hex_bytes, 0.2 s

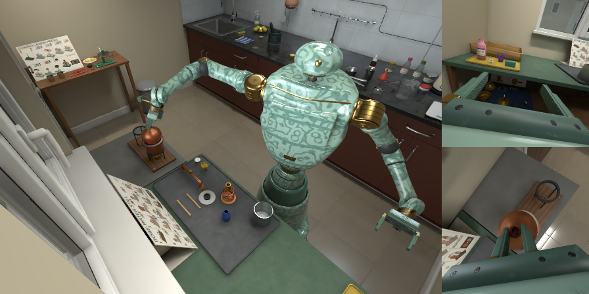R -401 789 1007, -45 89 0, 0 0 100, 24. L 692 972 460, -72 7 -69, -69 5 73, 110. Base. Camera 1058, -2 69 72, 100 2 0

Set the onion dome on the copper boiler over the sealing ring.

804860869800800800DED800800800800800800000800800800
